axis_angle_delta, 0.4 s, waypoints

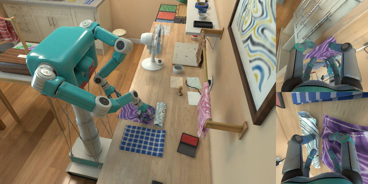R 551 -21 936, 62 1 -79, -56 70 -43, 49, tips 0 -31 123, 31 0 123, 0 31 123, -31 0 123. L 285 54 966, 56 -4 -83, -5 100 -8, 48, tips 0 31 123, 30 0 123, 0 -30 123, -30 0 123. Base. Camera 669 -909 2011, -16 71 -69, 98 22 -1

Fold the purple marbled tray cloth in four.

right position: 0.1 -0.2 0.1; gripper: 5.3; thumb: 0.0 -0.2 0.0; index: 0.2 0.0 0.0; middle: 0.0 0.2 0.0; ring: -0.3 0.0 0.0
left position: 0.1 0.3 -0.6; rotation: 0.57 -0.32 -0.76 7.8; gripper: 5.0; thumb: 0.0 0.0 0.0; index: 0.1 0.0 0.0; middle: 0.0 -0.1 0.0; ring: -0.1 0.0 0.0
